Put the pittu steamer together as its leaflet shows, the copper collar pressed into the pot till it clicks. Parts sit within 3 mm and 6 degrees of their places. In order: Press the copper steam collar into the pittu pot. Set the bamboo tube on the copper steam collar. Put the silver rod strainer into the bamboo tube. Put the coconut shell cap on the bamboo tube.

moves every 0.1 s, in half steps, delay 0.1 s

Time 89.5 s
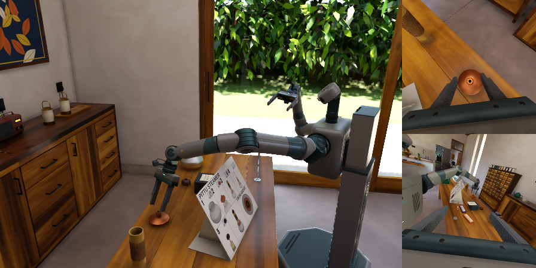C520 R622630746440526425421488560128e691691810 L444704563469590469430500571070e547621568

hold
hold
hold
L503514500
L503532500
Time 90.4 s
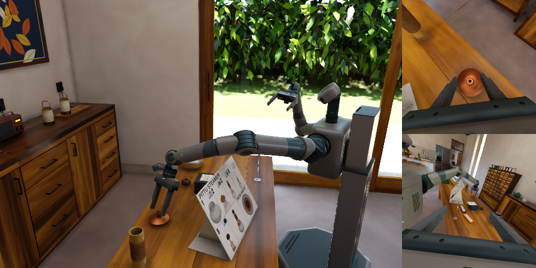C520 R622630746440526425421488560128e691691810 L444710563469590469430500571070e546624568

L503514500
hold
hold
hold
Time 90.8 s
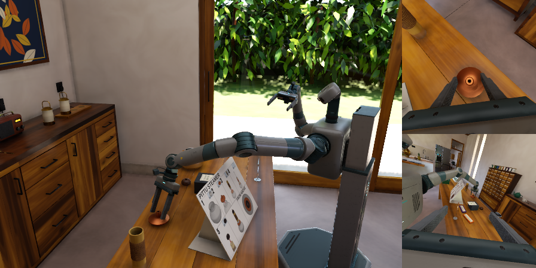C520 R622630746440526425421488560128e691691810 L444714563469590469430500571070e545626568

L501496501500500500460
L501496501500500500460
L503496500500500500460
L503496500500500500460
hold
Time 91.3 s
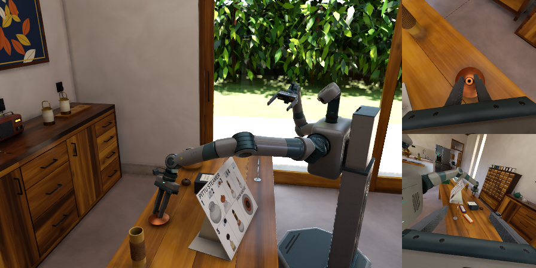C520 R622630746440526425421488560128e691691810 L444714563469590469430500571030e545626568

hold
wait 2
L503478500
L503454500
L504422501
